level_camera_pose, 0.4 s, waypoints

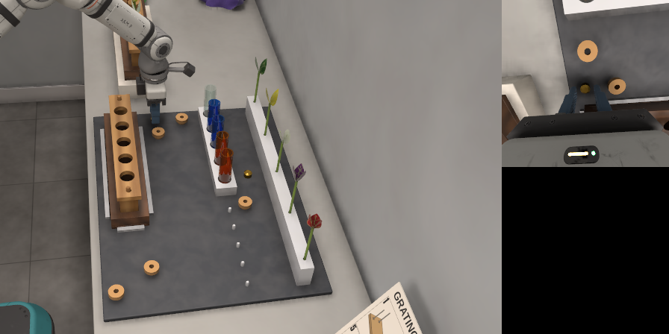R -149 1115 1296, 0 100 0, 20 0 -98, 32. Base. Camera 1154, 7 70 71, 100 -9 0
R463779574500600500520500402032 B500500500

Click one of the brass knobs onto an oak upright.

R463782574500600500520500402032
